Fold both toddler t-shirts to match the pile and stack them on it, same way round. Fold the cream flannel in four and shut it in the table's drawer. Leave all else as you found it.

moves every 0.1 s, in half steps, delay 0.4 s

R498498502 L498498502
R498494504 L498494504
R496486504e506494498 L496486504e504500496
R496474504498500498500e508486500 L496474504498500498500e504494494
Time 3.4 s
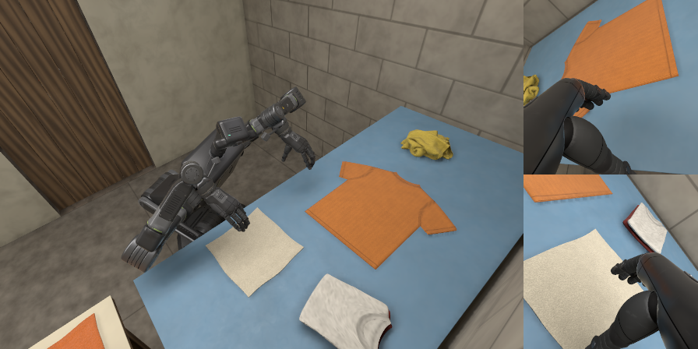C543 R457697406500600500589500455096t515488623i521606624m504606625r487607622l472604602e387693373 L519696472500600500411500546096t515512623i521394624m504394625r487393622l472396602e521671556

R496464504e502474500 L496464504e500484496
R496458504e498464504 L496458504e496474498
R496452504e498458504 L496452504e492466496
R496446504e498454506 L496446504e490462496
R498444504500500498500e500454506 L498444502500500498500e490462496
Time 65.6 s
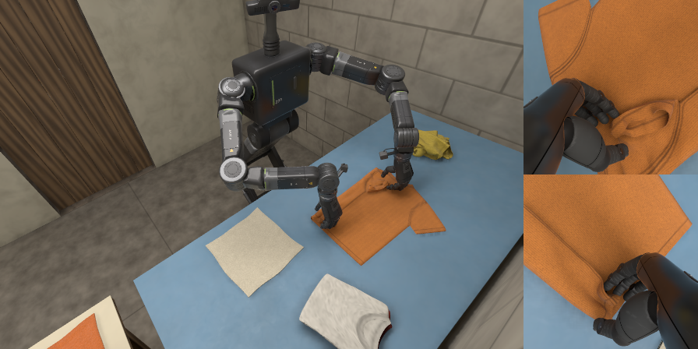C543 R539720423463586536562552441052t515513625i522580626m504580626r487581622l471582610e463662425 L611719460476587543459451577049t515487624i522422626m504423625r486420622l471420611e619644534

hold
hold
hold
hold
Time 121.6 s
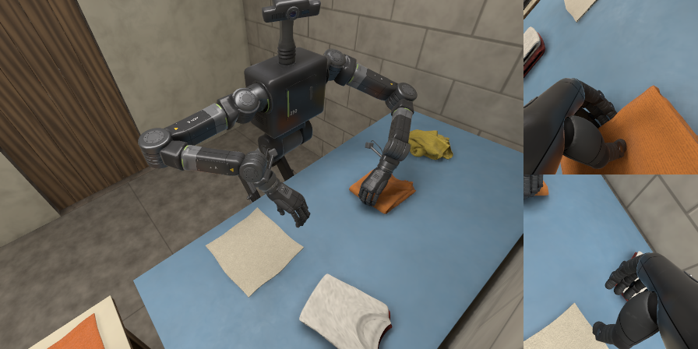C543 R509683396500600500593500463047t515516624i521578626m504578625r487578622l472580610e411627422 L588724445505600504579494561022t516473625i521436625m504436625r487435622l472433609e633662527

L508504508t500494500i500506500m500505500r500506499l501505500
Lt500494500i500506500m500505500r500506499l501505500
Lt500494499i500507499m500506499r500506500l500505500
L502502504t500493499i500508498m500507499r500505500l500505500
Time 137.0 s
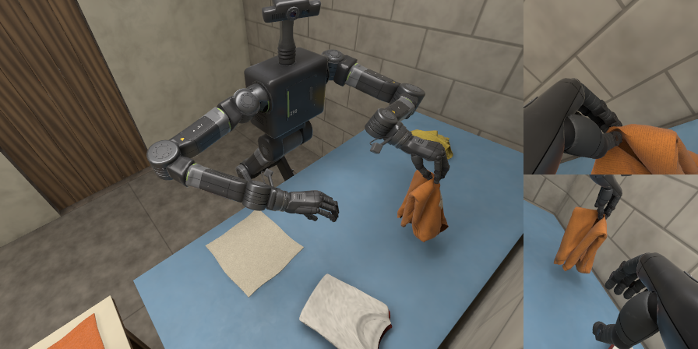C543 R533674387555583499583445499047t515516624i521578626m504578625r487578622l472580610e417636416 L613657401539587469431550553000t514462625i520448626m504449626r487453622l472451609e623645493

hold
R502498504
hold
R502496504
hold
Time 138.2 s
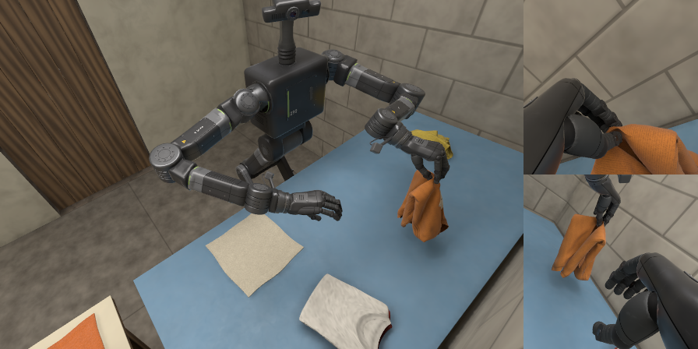C543 R535673387557582500582443500047t515516624i521578626m504578625r487578622l472580610e417637415 L613657401539587469431550553000t514462625i520448626m504449626r487453622l472451609e623645493

L504530484496506494500
L500530490496506494500
L496526496494506494500
L490524508496506496500
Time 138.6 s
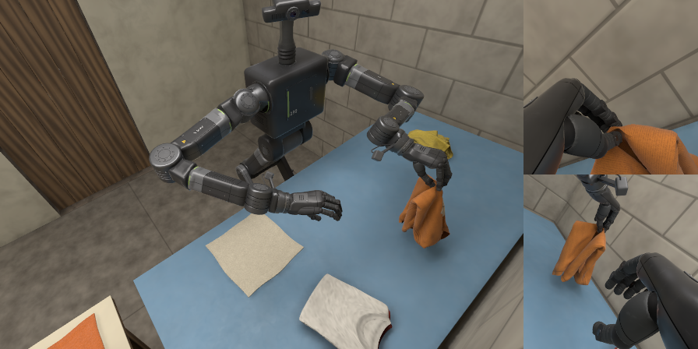C543 R535673387557582500582443500047t515516624i521578626m504578625r487578622l472580610e417637415 L615663396541585466434553554000t514462625i520448626m504449626r487453622l472451609e622647493

L481520521
L469516535
L461516545500502500500e504514514
R500498504 L458514551e506512514
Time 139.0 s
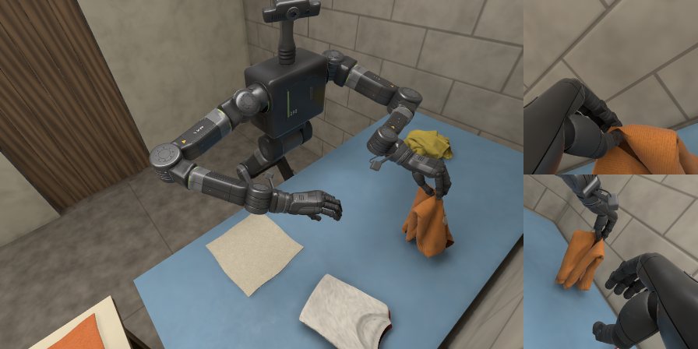C543 R535673387557582500582443500047t515516624i521578626m504578625r487578622l472580610e417637415 L615669394543582462439557555000t514462625i520448626m504449626r487453622l472451609e622650494

L456516553500502500500e504514514
L458518551500502500500
L459516547500502500500
L457518547
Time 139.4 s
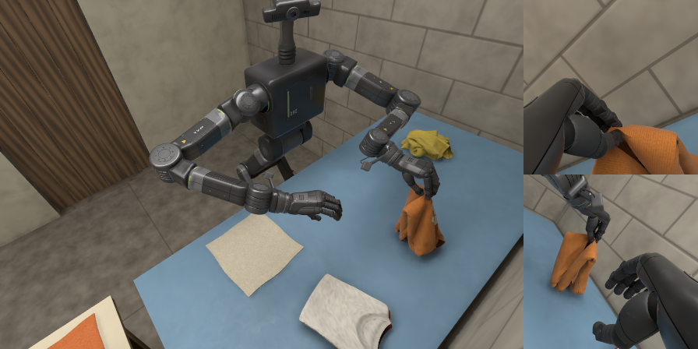C543 R535673387557582500582443500047t515516624i521578626m504578625r487578622l472580610e417637415 L609672400542582461440558555000t514462625i520448626m504449626r487453622l472451609e623653497

L457516547500502500500
L459520547500504500500e496516506
L461522545e496514504
L463526545502502500500
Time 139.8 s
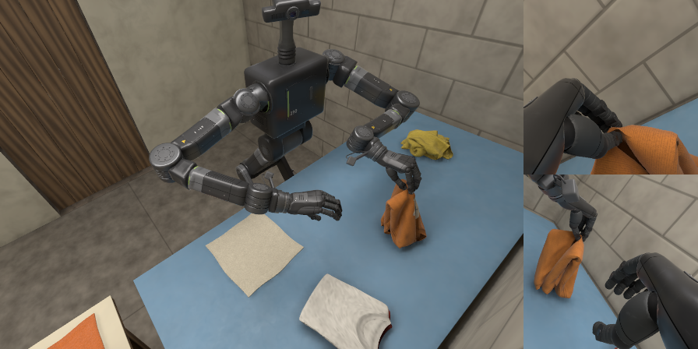C543 R535673387557582500582443500047t515516624i521578626m504578625r487578622l472580610e417637415 L600676410542582460441558556000t514462625i520448626m504449626r487453622l472451609e622657499

L463530543502502500500
L463536543500504502500
L463538543
L467540541500502500500e488526506
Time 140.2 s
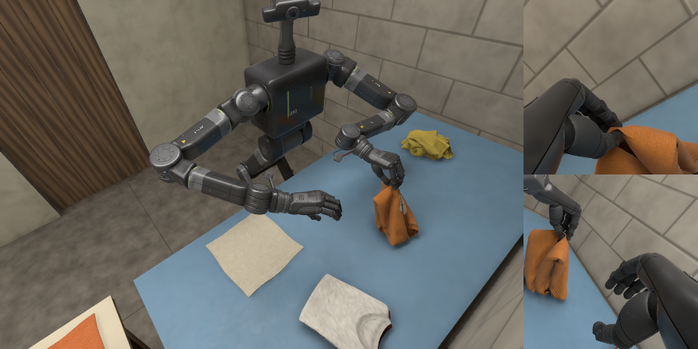C543 R535673387557582500582443500047t515516624i521578626m504578625r487578622l472580610e417637415 L592680419541581459442558557000t514462625i520448626m504449626r487453622l472451609e622661500

L469540539e488522502
L471542537500502500500
L471542535
L475540531500502500500
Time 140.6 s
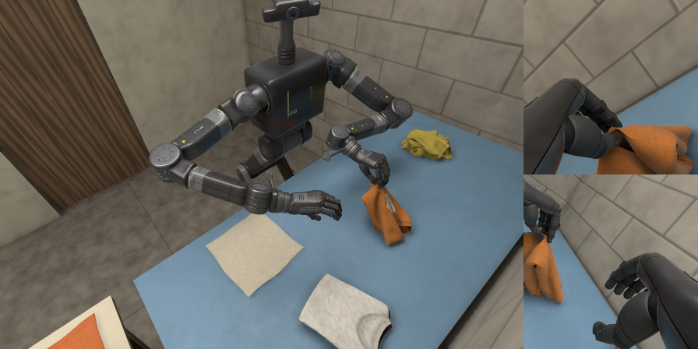C543 R535673387557582500582443500047t515516624i521578626m504578625r487578622l472580610e417637415 L584689428540582458443558559000t514462625i520448626m504449626r487453622l472451609e620667502

L475540531502504500500e483536517
L479540529e481544527
L479540527e477550533
L483538523500502500500e475548537
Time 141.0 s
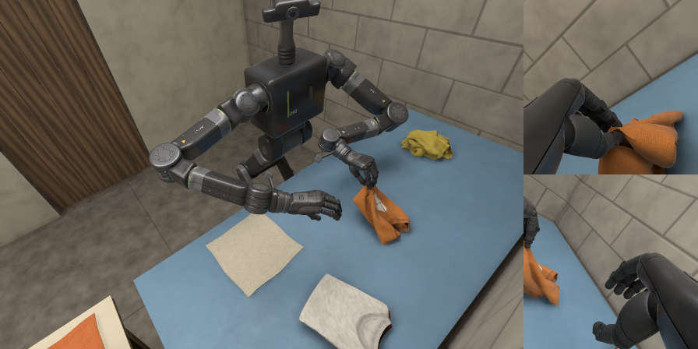C543 R535673387557582500582443500047t515516624i521578626m504578625r487578622l472580610e417637415 L578697435539582458444558559000t514462625i520448626m504449626r487453622l472451609e617672504

L483538521e475546539
L487538520e477544539
L487536518498502500500e475542539
L489532516e477538539
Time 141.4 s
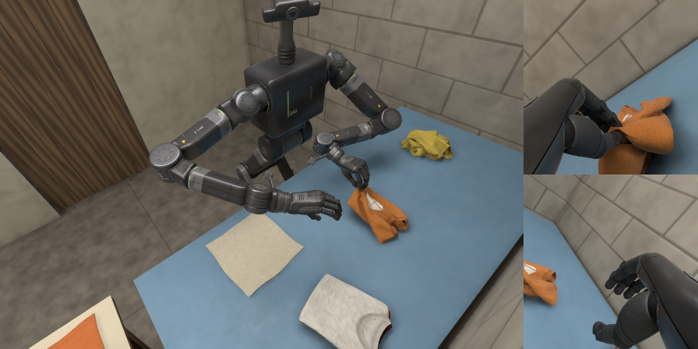C543 R534673387557582500582443500047t515516624i521578626m504578625r487578622l472580610e417637415 L574704439539582458445557561000t514462625i520448626m504449626r487453622l472451609e613681510

L488528514e477532537
L492526512500502500500e479526533
L492522510e483520527
L496514506
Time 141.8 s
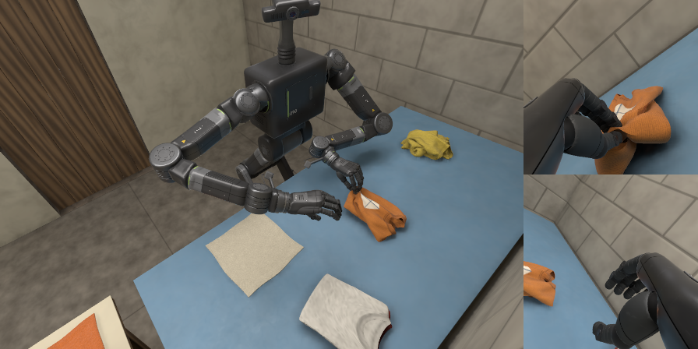C543 R534673387557582500582443500047t515516624i521578626m504578625r487578622l472580610e417637415 L571712443538582457446558561000t514462625i520448626m504449626r487453622l472451609e608690518

hold
hold
hold
hold
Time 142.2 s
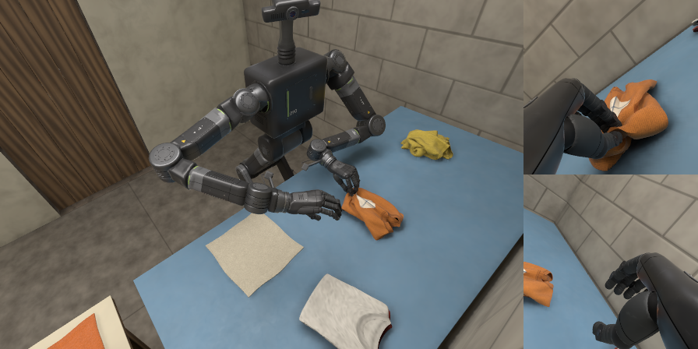C543 R534673387557582500582443500047t515516624i521578626m504578625r487578622l472580610e417637415 L569717445538582457446558562000t514462625i520448626m504449626r487453622l472451609e605694523

L502496502504500504500t503481493i500511496e496504504
L502494502506500506500t502491497i500502499m500497499r499492501l498493501e494508508
L502494502508500508500t501510500i500485501m500485500r499480501l497480502
L502494502510500510500t501523500i499475500m500473501r498467501l499473501e492508510
L502492502512500512500t501527500i500477500m500478500r501479500l502475499
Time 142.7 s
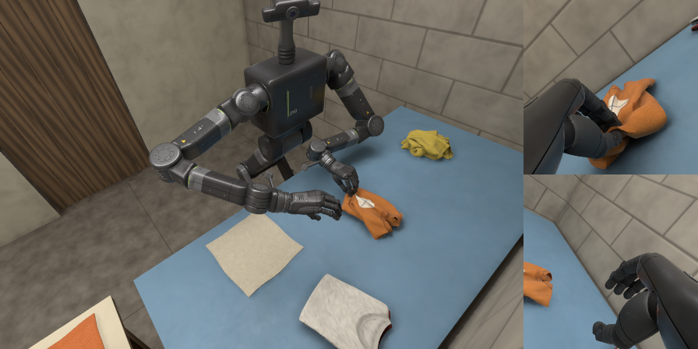C543 R534673387557582500582443500047t515516624i521578626m504578625r487578622l472580610e417637415 L569717445538582457446558562000t514462625i520448626m504449626r487453622l472451609e605694524

L502492502512500512500t500517500i500484499m500486499r502491498
L500492502510500510500i500493499m500494499r502495498l502492498
L500494502508500506500t500501500m500497499
L500496502504500504500
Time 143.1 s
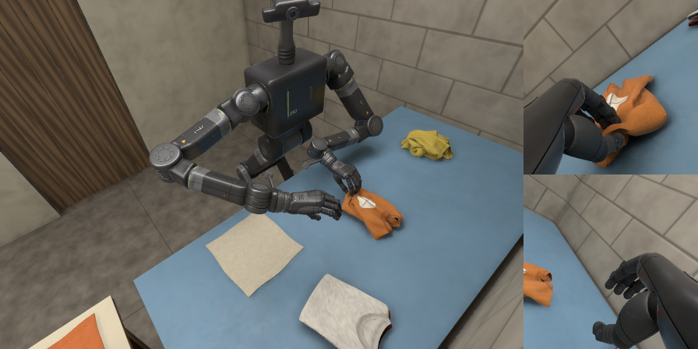C543 R534673387557582500582443500047t515516624i521578626m504578625r487578622l472580610e417637415 L569716445533587462443550565031t515476625i521430627m504429627r485427624l470429611e604695525

hold
hold
hold
hold
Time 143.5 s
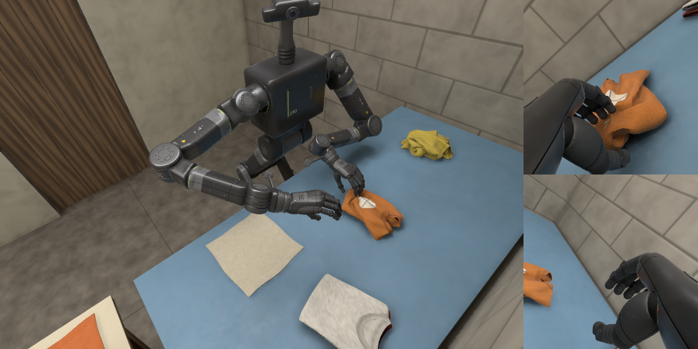C543 R534673387557582500582443500047t515516624i521578626m504578625r487578622l472580610e417637415 L569715446528591468441542568052t515487625i521420626m504420625r488420621l473417609e604695525

hold
L504500500
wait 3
R504504510500502504500 L498490506502504502500
R507510518500504506500 L496482510504508502500
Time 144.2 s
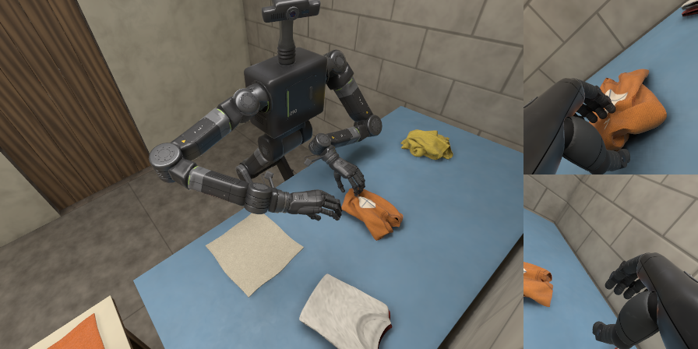C543 R534673387557582500582443500047t515516624i521578626m504578625r487578622l472580610e417637415 L569715446528591468440542568052t515487625i521420626m504420625r488419621l473417609e604695525

R509514528500506510500 L496474516504510502500
R509518532500508512500 L497472520506512504500
R509520538502510514500 L501470522506516504500
R509524542502510514500 L505470522508518504500
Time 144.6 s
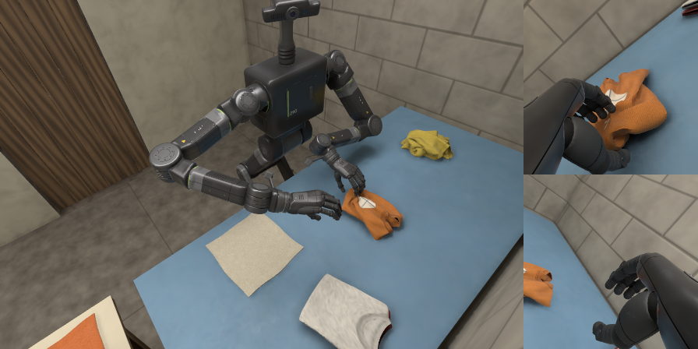C543 R535674388556583500583444500047t515516624i521578626m504578625r487578622l472580610e417637415 L569714446527591469441541570052t515487625i521420626m504420625r488419621l473417609e605695525

R511526546502510516500 L511474520508518504500
R513528548502510516500 L515478518510518506500
R513528546503512518500 L523482517510518506500e545466523
R513530546503514518500 L529482517510520506500
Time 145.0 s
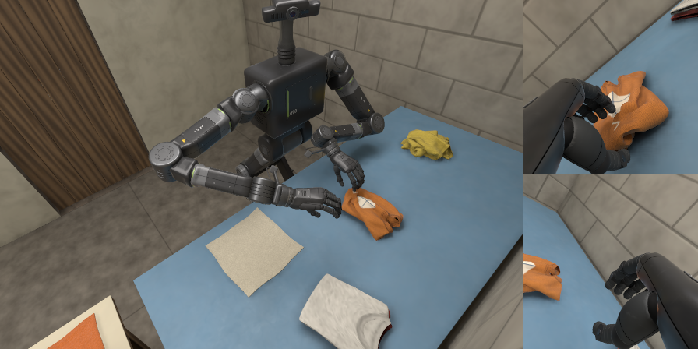C543 R536678395549587498587451494047t515516624i521578626m504578625r487578622l472580610e418636415 L568709450522593470447537576052t515487625i521420626m504420625r488419621l473417609e609692527

R513530546503514518500 L535486521508520506500
R513528546503512518500 L537488525508520506500
R511528546503512518500 L537488529508518506500
R509526544500510516500e533528483 L537488529508518504500
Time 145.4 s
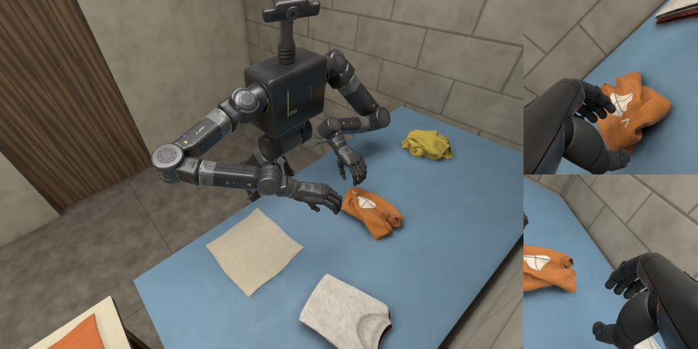C543 R537684404538592496591461487047t515516624i521578626m504578625r487578622l472580610e421638413 L571705454516595474456530585052t515487625i521420626m504420625r488419621l473417609e617686532

R509524538500510514500e535526483 L537492527508516504500
R509520534500510512500 L537496525508516504500
R509518530502508512500 L533498521506512504500
R507516526502506510500 L527498517504510504500
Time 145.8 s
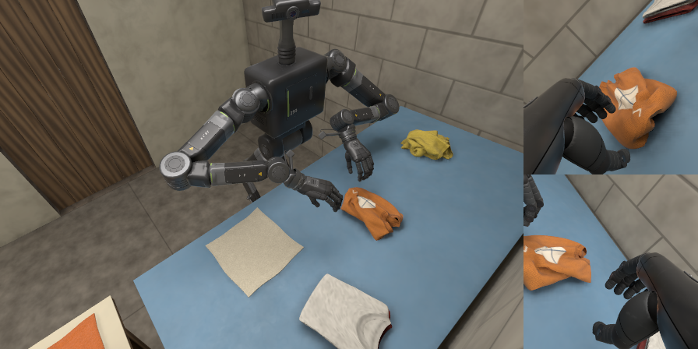C543 R539691413526597495594474478047t515516624i521578626m504578625r487578622l472580610e427645410 L578703459509597479469523592052t515487625i521420626m504420625r488419621l473417609e626677543

R504510516 L516498511
hold
hold
L500500500
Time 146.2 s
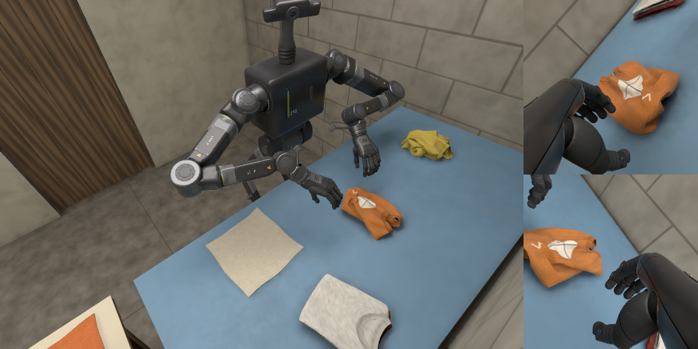C543 R541695419519598495594481472047t515516624i521578626m504578625r487578622l472580610e433650407 L584702463505598482476518595052t515487625i521420626m504420625r488419621l473417609e632668552

hold
hold
hold
R500500498
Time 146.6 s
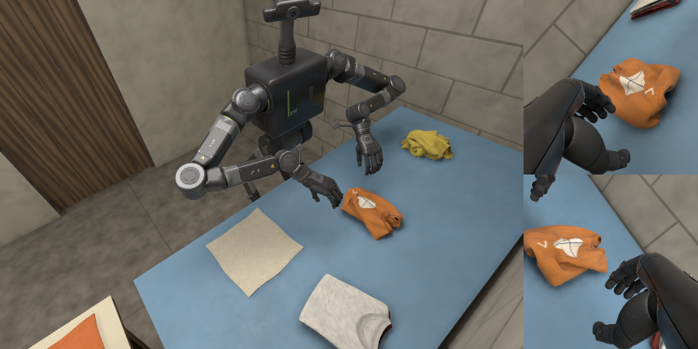C543 R541696420517598495594482471047t515516624i521578626m504578625r487578622l472580610e434650407 L585702464504598483478518596052t515487625i521420626m504420625r488419621l473417609e632667554

hold
hold
R502498500
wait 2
R514500494502504502500t501502500i500499500r500498500l500498500 L512494494502498500500t500495500i500505500m500505500r500505500l500505500
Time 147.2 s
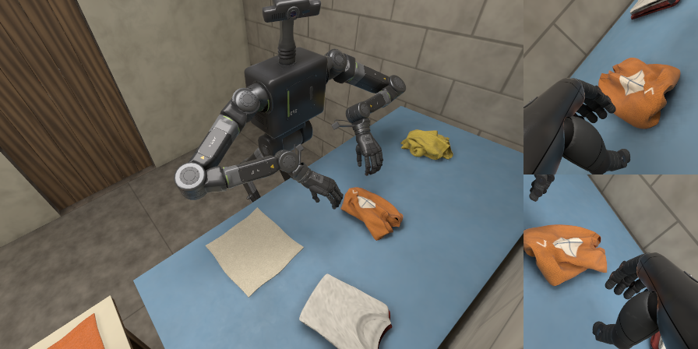C543 R541696420517598495594482472047t515516624i521578626m504578625r487578622l472580610e434650407 L585702464504598483477518596052t515487625i521420626m504420625r488419621l473417609e632667554

R526502487504508502500t501506500i500497500m500499500 L524492485504494502500
R539504481506512504500t500502500m500498500r500498500l500499500 L535492475504488502500t500498500i500501500m501500500
R547508479506512504500t500503500m500499500l500499500 L541494467504486504500t500493499i500503499m500501500e507490474
R555510474506514504500t500499500m500498500 L547494461506484504500t500498500i500501500e509490468
R559512470508518504500 L549494456506482504500t500496500i500503500e507492462
R561514466508520504500 L549496452508480504500t500502500i500500501
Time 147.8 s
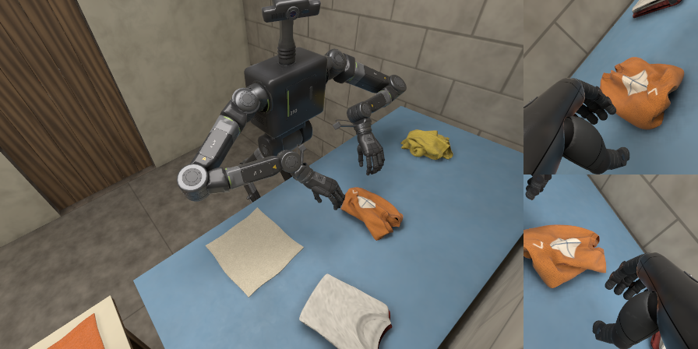C543 R544696418516599496593483468043t515519624i521576626m504577625r487577622l472578610e439653405 L588701463504599485475516595044t515483625i521424626m504424625r488423621l473421609e633666552

R561514466508520504500 L548498446508480502500
R561518464508520504500 L546502443508480502500i500499500
R561520464510520504500 L542506443506480502500
R557522464508518504500e562512498 L540510445506482504500
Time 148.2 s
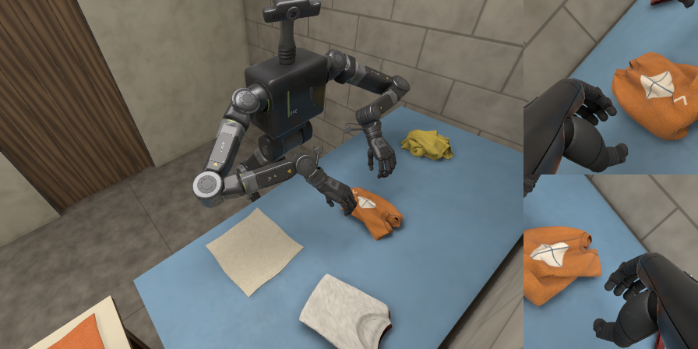C543 R555699413513599500590488457041t515519624i521575626m504575625r487576622l472578610e452658402 L597701455503599489464511592040t515480624i521425625m504424625r488424621l473422609e634664545

R553522466508518502500e558510500 L536514447506482504500
R547524471506516502500e552510502 L530516449506482502500
R541524473506516502500 L525518453504484502500
R533520477504514502500 L521516461504488500500
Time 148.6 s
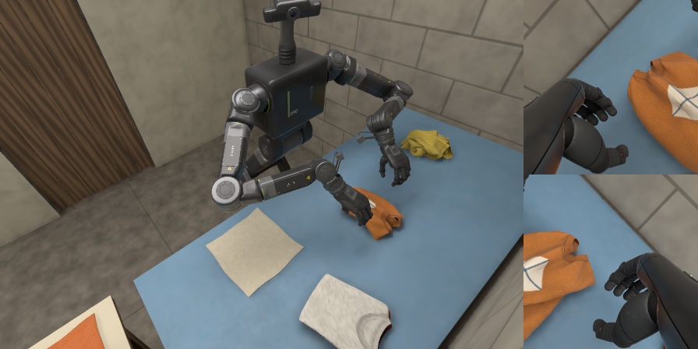C543 R567703405510599505583494445041t515519624i521575626m504575625r487576622l472578610e465662401 L606702443502600495451506587042t515482624i521425626m504424625r488424621l473422609e633666534

R527516481504510502500 L517512469502490500500
R516508490502506500500 L509506482
hold
hold
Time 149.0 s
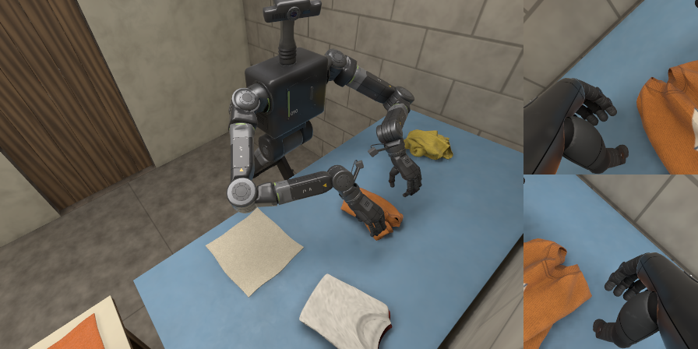C543 R576708399509599509577499436041t515519624i521575626m504575625r487576622l472578610e475664402 L612705433500600499442500581042t515482624i521425626m504424625r488424621l473422609e630667525

L496498502500500500500
L498498502
hold
hold
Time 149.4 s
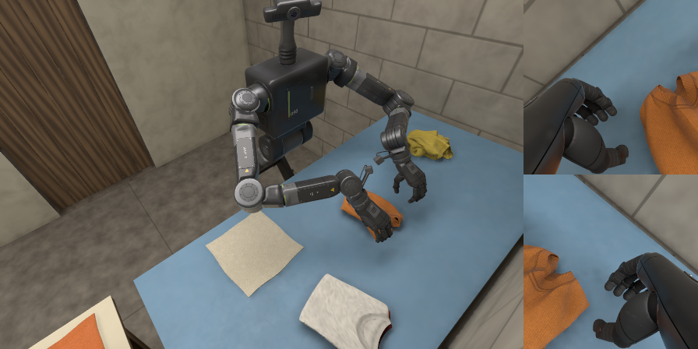C543 R579710397509599510574500433041t515519624i521575626m504575625r487576622l472578610e477665402 L614707430500600500439500579042t515482624i521425626m504424625r488424621l473422609e629667523

hold
R498498504 L498496502
L496496502
hold
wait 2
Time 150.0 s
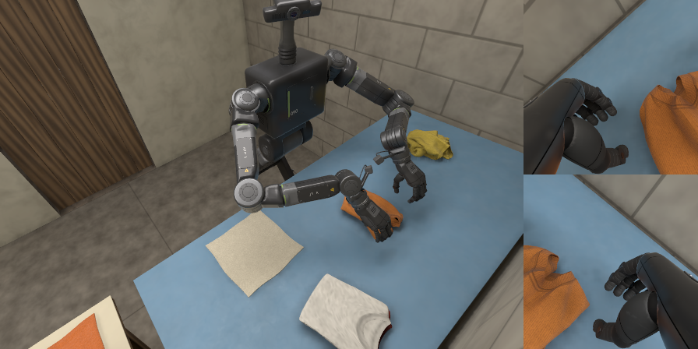C543 R579710397509599510574500433041t515519624i521575626m504575625r487576622l472578610e477665402 L614707430500600500439500579042t515482624i521425626m504424625r488424621l473422609e629667522

R504502506500500502500 L498502492498500504500
R510506510 L493506480494500506500
R516514513500502502500 L491512472492502510500
R516518513500502504500 L491518468490502510500
R514524514500502504500 L493522468488502512500
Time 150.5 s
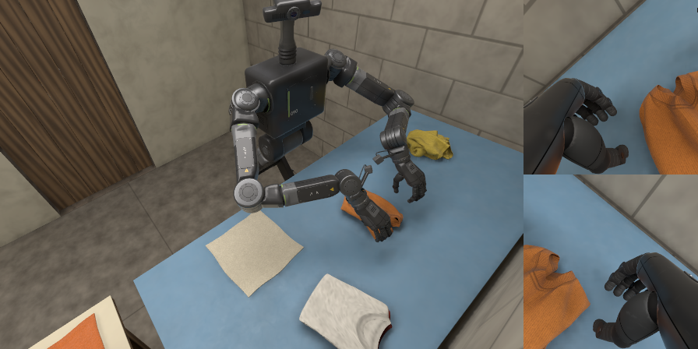C543 R579710397509599510574500433041t515519624i521575626m504575625r487576622l472578610e477665402 L614707430500600500439500579042t515482624i521425626m504424625r488424621l473422609e629668522

R512524512498502504500 L493526472488502514500e492512500
R506528508498502504500 L495530482487502516500e494512512
R502528504500502504500 L498532492486502514500
R500530502500502504500 L500534500488502514500
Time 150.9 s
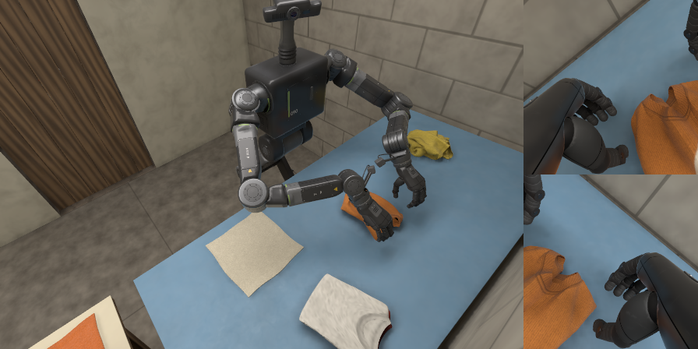C543 R582713400507599511574502432041t515519624i521575626m504575625r487576622l472578610e482667403 L612710424493600495440499580042t515482624i521425626m504424625r488424621l473422609e627670520

R500528504 L500536502490502512500
R498524502500502504500 L500532504490502510500
R498518500 L500526504492502508500
R500510500
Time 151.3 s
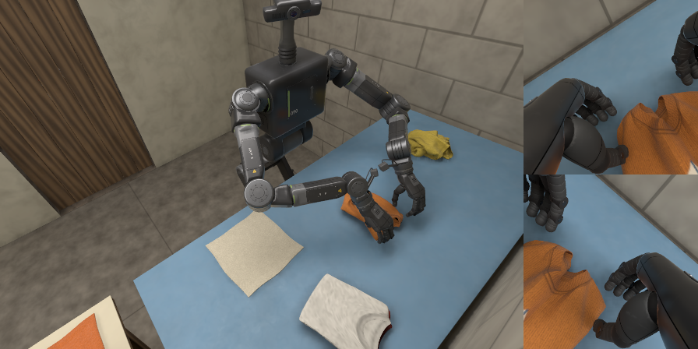C543 R583719401504599510573504431041t515519624i521575626m504575625r487576622l472578610e484669405 L611716420482598487441500581042t515482624i521425626m504424625r488424621l473422609e626673523

L500502500498500502500
hold
hold
L498498502
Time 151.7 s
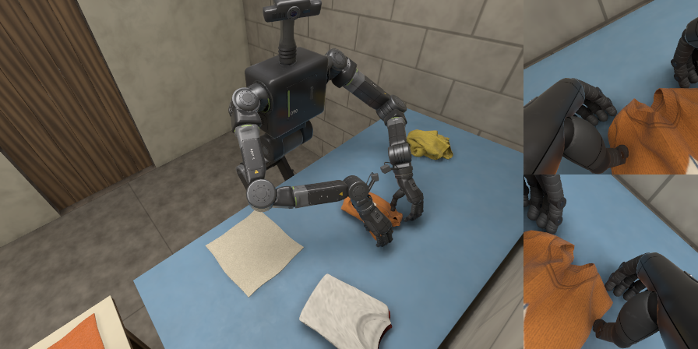C543 R583724401502599510572506431041t515519624i521575626m504575625r487576622l472578610e485671406 L611722420475595483442500582042t515482624i521425626m504424625r488424621l473422609e625676527

hold
hold
L498500502
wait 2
L498498500
hold
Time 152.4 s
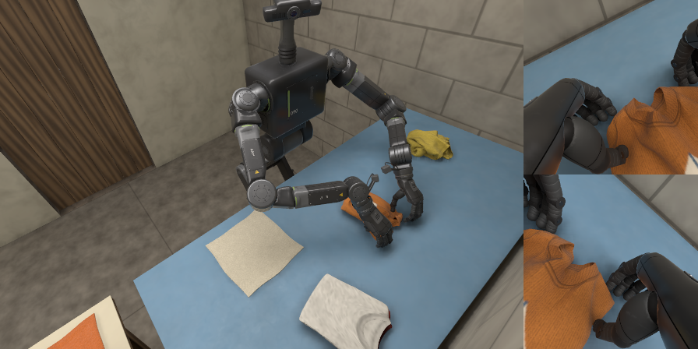C543 R583724401502599510572506431041t515518624i521575626m504575625r487576622l472578610e485671406 L611723420475595482442500582042t515482624i521425626m504424625r488424621l473422609e625676527

hold
R498498502t500504500i500494499m500496500r500495500l500496500 L498498502t500495500i500506500m500504500r500505500l500506500
R496498504 L496498504
Rt500504500i500495500m500496500r500495500l500496500 Li500506500m500505500r500505500l500506500
R496498504t500504500i500497500m500496500r500495500l500496500 L496496504t500496500i500506500m500504500r500505500l500505500
R496498502i500497500m500496500r500495500l500495500 Li500506500m500504500r500505500l500505500
R496498502t500504500i500496500m500496500r500495500l500495500 L496498504t500496500i500506500m500504500r500505500l500505500
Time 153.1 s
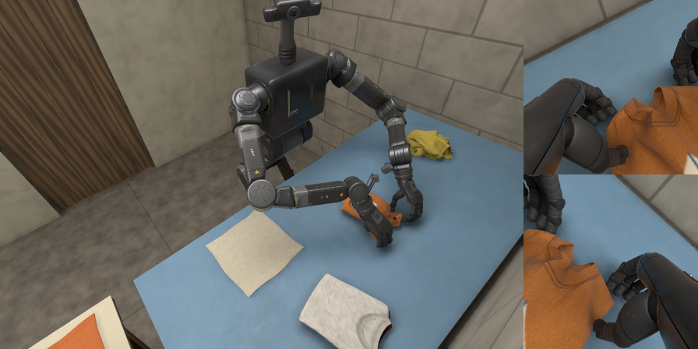C543 R583724401502599510572506431037t515520624i521572625m504573625r487573622l472575610e485671406 L611723420475595482442500582037t515480624i521428626m504426625r488426621l473425609e625676527

R496498502t500504500i500496500m500496500r500495500l500494500 Lt500496500i500506500m500504500r500505500l500505500
R496498504t500504500i500496500m500496500r500495500l500494500 L496498504t500496500i500506500m500504500r500505500l500505500
R496498504t500504500i500496500m500496500r500495500l501494500 Lt500496500i500506500m500504500r500505500l500504500
R496496504t500504500i500496500m500496500r500495500l501494500 L496498504t499495500i500506499m500505500r500505500l500504500
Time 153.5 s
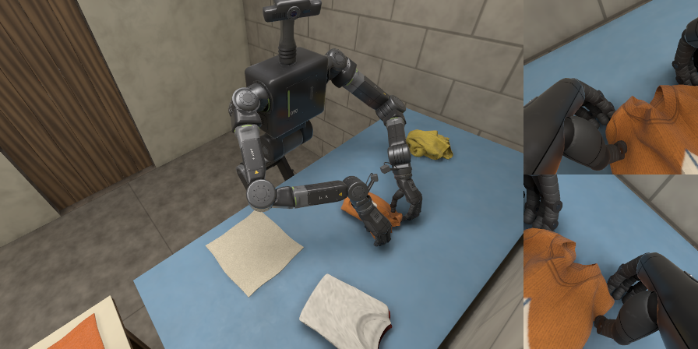C543 R583724401502599510572506431028t515524624i521567625m504568625r487567622l472570610e485671406 L610723421475595482442500582027t515475624i521435626m504432625r488433621l473432609e625676527

R496496504t500504500i500496500m500496500r500495500l500494500 Lt499495500i500507499m500505500r500505500l500504500
R496498504t500504500i500496500m500496500r500495500l500494500 L498498504t500495500i500506500m500505500r500505500l500504500
Rt499504500i500496500m500496500r500495500l500494500 Lt500495500m500505500r500505500l500504500
Rt499505500i500495500m500495500r500494500l500494500 L498498502t500495500i500505499m500505500r500505500l500504500
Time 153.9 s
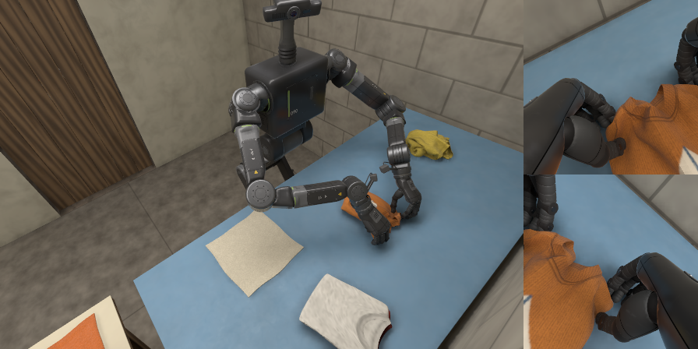C543 R582724402502599510572506431019t515529624i521562625m504563625r487561622l472563610e484671406 L610723421475595482442500582016t516471624i521442626m504437625r488439621l472437609e625676528

Rt500505500i500495500m500495500r500494500l500494499 Lt500494500i500506499m500505500r500505500l500505500
Rt500505500i500495500m500495500r500494500l500495499 Lt500494500m500505500r500505500l500505500
Rt500505500i500495500m500495500r500495500 Lt500492499m500506500r500505500l500505500
Rt500506500i500494499m500495500 Lt500496499m500506500r500504500l500505500
